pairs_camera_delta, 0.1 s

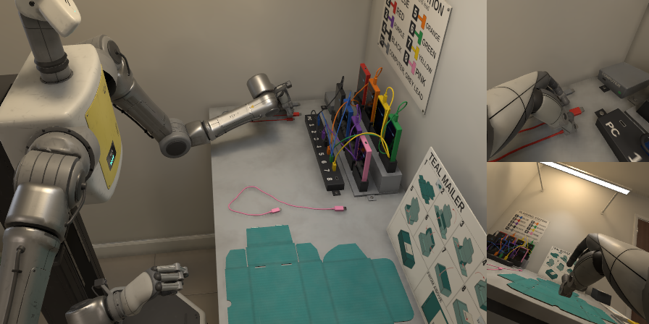R -140 278 1109, 83 6 55, 43 -70 -57, 9, tips 17 33 122, 18 68 124, 7 47 81, -11 44 71. L 181 -195 1756, 54 65 54, -2 65 -76, 9, tips 17 -33 122, 18 -69 124, 7 -47 80, -11 -43 71. Base. Camera 1025, -4 -76 -65

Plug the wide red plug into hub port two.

R: position x=+0 y=+0 z=+0 rotation rx=+0.0 ry=+0.0 rz=+0.1 thumb thumb_x=+0 thumb_y=+0 thumb_z=+0 index index_x=+0 index_y=+0 index_z=+0 middle middle_x=+0 middle_y=+0 middle_z=+0 ring ring_x=+0 ring_y=+0 ring_z=+0 | L: position x=+17 y=+10 z=+10 rotation rx=+0.1 ry=+1.2 rz=+1.1 grip=+1 thumb thumb_x=+0 thumb_y=+0 thumb_z=+0 index index_x=+0 index_y=+0 index_z=+0 middle middle_x=+0 middle_y=+0 middle_z=+0 ring ring_x=+0 ring_y=+0 ring_z=+0
